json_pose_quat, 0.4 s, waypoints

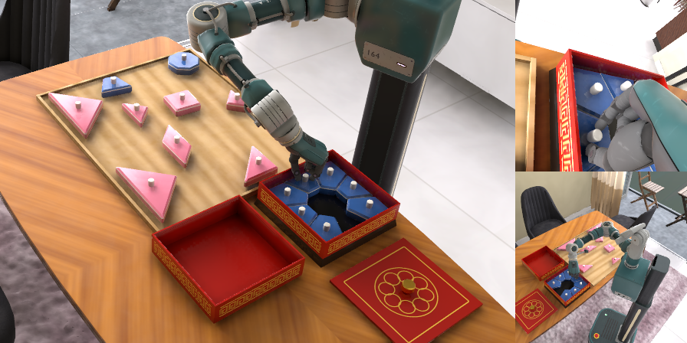R 407 -18 804, 1 0 -100, -61 79 -1, 9, tips 15 30 124, 15 63 125, 6 45 64, -10 42 57, -22 41 51. Base. Camera 1622 486 1909, -68 -35 -65, -53 84 9
{"arm": {"position": [0.407, -0.018, 0.804], "rotation": [0.008, -0.324, 0.946, 0.000], "gripper": 0.009, "thumb": [0.015, 0.030, 0.124], "index": [0.015, 0.063, 0.125], "middle": [0.006, 0.045, 0.064], "ring": [-0.010, 0.042, 0.057], "little": [-0.022, 0.041, 0.051]}, "base": [0.000, 0.000, 0.000]}

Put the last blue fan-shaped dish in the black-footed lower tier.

{"arm": {"position": [0.407, -0.018, 0.816], "rotation": [0.005, -0.320, 0.947, 0.000], "gripper": 0.010, "thumb": [0.015, 0.029, 0.124], "index": [0.015, 0.066, 0.125], "middle": [0.006, 0.043, 0.070], "ring": [-0.010, 0.041, 0.063], "little": [-0.021, 0.040, 0.057]}}
